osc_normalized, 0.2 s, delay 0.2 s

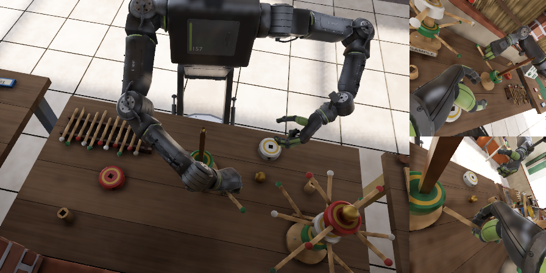R 519 67 130, 17 12 -98, -58 81 0, 7, tips 14 36 124, 24 59 125, 6 59 125, -10 43 56, -22 42 51. L 325 244 209, -24 -90 -35, -95 13 30, 48, tips 15 -15 124, 24 -78 125, 7 -79 125, -10 -40 66, -22 -39 60. Base. Camera 893 -44 1073, -52 3 -85, -2 100 5

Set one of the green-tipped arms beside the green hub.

[-0.015, -0.011, -0.010, 0.000, 0.000, 0.000, 1.00, 0.000, 0.000, 0.000, 0.000, 0.000, 0.000, 0.000, 0.000, 0.000, 0.000, 0.000, 0.000, 0.000, 0.000, 0.000, 0.000, 0.000, 0.000, 0.000, 0.000, 0.000, -0.01, 0.000, 0.000, 0.000, 0.000, 0.000, 0.000, 0.000, 0.000, 0.000, 0.000, 0.000, 0.000, 0.000, 0.000, 0.000, 0.000, 0.000, 0.000]
